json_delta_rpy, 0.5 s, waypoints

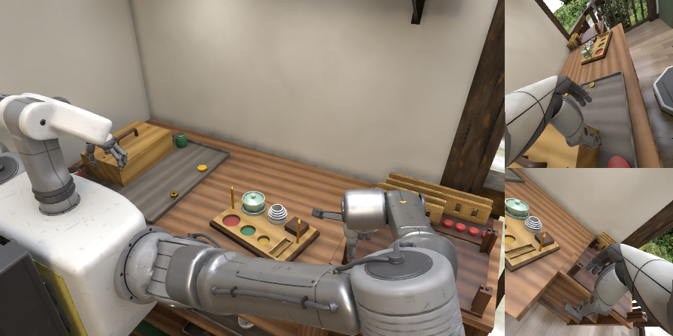R 446 -441 176, 0 0 -100, 100 9 0, 70, tips 12 8 134, 25 94 136, 6 94 135, -11 94 131. L 455 394 129, 3 -2 -100, -46 89 -3, 70, tips 11 -7 134, 25 -94 136, 6 -94 135, -11 -44 71. Base. Camera -247 -572 866, 71 41 -57, 49 -87 -2

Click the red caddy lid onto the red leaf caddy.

{"right": {"position": {"x": 0.1, "y": 0.3, "z": 0.3}, "thumb": {"thumb_x": -0.2, "thumb_y": -0.5, "thumb_z": -0.1}, "middle": {"middle_x": 0.0, "middle_y": -0.2, "middle_z": 0.0}, "ring": {"ring_x": 0.0, "ring_y": 0.2, "ring_z": 0.0}}, "left": {"position": {"x": -17.7, "y": 85.1, "z": -55.3}, "rotation": {"roll": -0.4, "pitch": 1.4, "yaw": -7.3}, "grip": 0.68, "thumb": {"thumb_x": 0.0, "thumb_y": 0.2, "thumb_z": 0.0}, "index": {"index_x": 0.0, "index_y": -0.1, "index_z": 0.0}, "ring": {"ring_x": 0.0, "ring_y": -0.3, "ring_z": -0.7}}, "base": {"forward": -0.2, "left": 0.1, "turn_left": 0.0}}
